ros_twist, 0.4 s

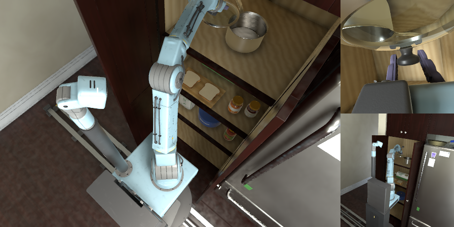R 681 195 1421, 80 -13 -59, 17 99 1, 40. Base. Camera -108 -173 2069, 34 30 -89, 65 -76 -1

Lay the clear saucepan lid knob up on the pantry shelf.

twist: {linear: {x: -0.060, y: 0.133, z: -0.078}, angular: {x: -0.01, y: 0.00, z: 0.20}}
gripper: {position: 0.001}
cmd_vel: {linear: {x: 0.000, y: 0.000}, angular: {z: 0.000}}
